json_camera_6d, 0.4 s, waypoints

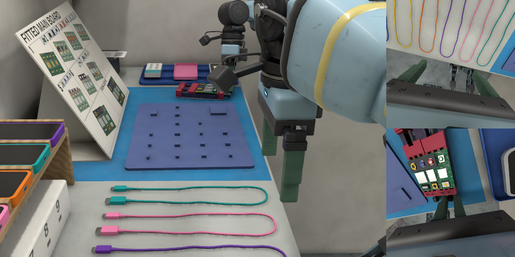R 108 -120 1244, -3 98 18, 18 -17 97, 15. L 114 53 573, 0 91 41, -4 -41 91, 110. Base. Camera 426, 0 -91 -41
{"right": {"position": [0.108, -0.120, 1.244], "rotation": [-0.984, -0.057, 0.168, 0.175, -0.168, 0.970], "gripper": 0.015}, "left": {"position": [0.114, 0.053, 0.573], "rotation": [-0.999, 0.016, -0.034, -0.037, -0.413, 0.910], "gripper": 0.110}, "base": [0.000, 0.000, 0.000]}

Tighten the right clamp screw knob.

{"right": {"position": [0.108, -0.120, 1.249], "rotation": [-0.984, -0.056, 0.168, 0.159, 0.146, 0.976], "gripper": 0.011}, "left": {"position": [0.114, 0.053, 0.573], "rotation": [-0.999, 0.016, -0.034, -0.037, -0.413, 0.910], "gripper": 0.110}, "base": [0.000, 0.000, 0.000]}
